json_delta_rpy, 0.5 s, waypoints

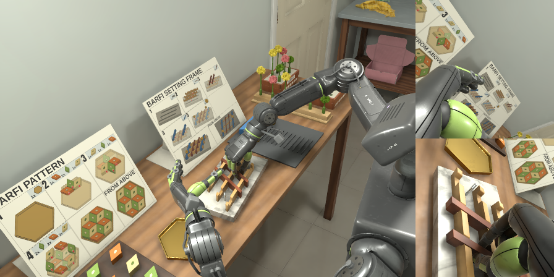R 501 -140 52, 6 2 -100, 51 86 4, 0, tips 16 36 124, 17 56 126, 7 45 63, -10 42 56, -22 42 51. L 482 131 293, 8 -99 11, -99 -7 9, 96, tips 15 12 123, 21 -106 124, 4 -106 125, -13 -107 122, -28 -104 102. Base. Camera 68 756 932, 42 -69 -59, -88 -48 -7

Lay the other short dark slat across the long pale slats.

{"right": {"position": {"x": 0.4, "y": 0.1, "z": 14.4}, "grip": 0.06, "thumb": {"thumb_x": 0.1, "thumb_y": -5.9, "thumb_z": 0.1}, "index": {"index_x": -0.3, "index_y": 5.2, "index_z": 0.3}, "ring": {"ring_x": -0.1, "ring_y": -0.5, "ring_z": 0.5}, "little": {"little_x": 0.3, "little_y": 0.0, "little_z": 0.0}}, "left": {"position": {"x": 0.3, "y": 0.2, "z": -0.2}}}
